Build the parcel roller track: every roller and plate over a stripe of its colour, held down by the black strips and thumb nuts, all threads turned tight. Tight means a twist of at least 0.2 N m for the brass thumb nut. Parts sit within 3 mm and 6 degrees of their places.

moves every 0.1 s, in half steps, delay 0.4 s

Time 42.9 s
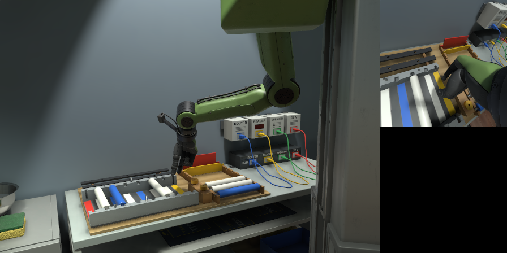C509 R486575514468594489532522592016t515525625i515568625m507543574r490540566e563505481

R556504522507466487500
R555506519507466487500
R555508519505468487500
R557508518505468485500
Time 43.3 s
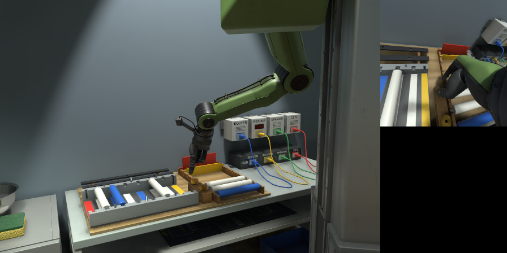C509 R499576519477597489508513599016t515525625i515568625m507543574r490540566e574496488

R558508516503466484500
R555510511503468486500
R552512510500472487500
R540512508501480492500
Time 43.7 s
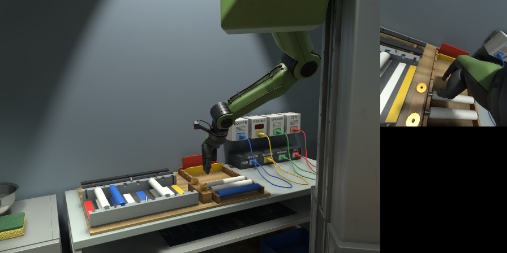C509 R512578524490599489483509598016t515525625i515568625m507543574r490540566e581487494

R527508503499488496500
R513504500499494497500
hold
R500500500
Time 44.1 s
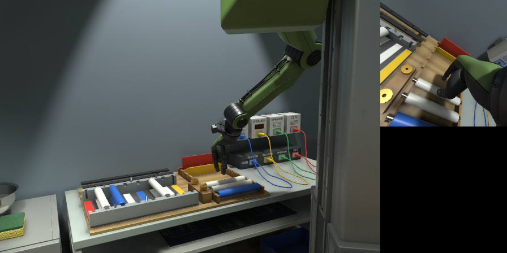C509 R524580527503599490462510592016t515525625i515568625m507543574r490540566e585479498

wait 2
R500508500t500498500i500502500
R503518499
R501530496i500501500
R501536496
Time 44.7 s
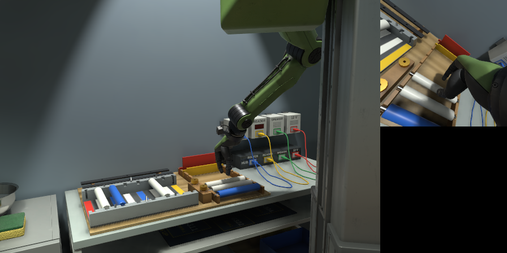C509 R527581527505599490459511590016t515525625i515568625m507543574r490540566e586478499

R501528498
R501516498
R498508499
hold
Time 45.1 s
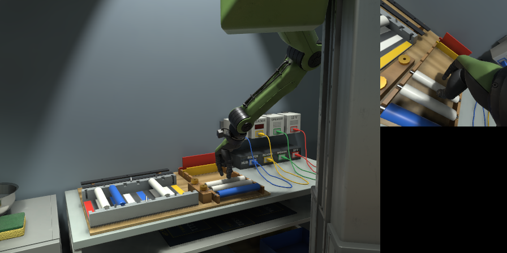C509 R527585527505599489459512590018t515523625i515570625m507544574r490540566e585481496

R501500498
hold
R500500500500500500500
R500500500
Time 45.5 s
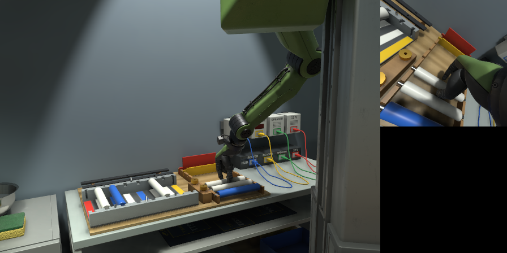C509 R527590526505599489459512590019t515523625i515570625m507544574r490540566e584486493

Rt500506500i500496500
R501502498
R501504498500498500500t500506500i500495500
Rt500501500i500495500
Ri500495500
Rt500504499i500498499
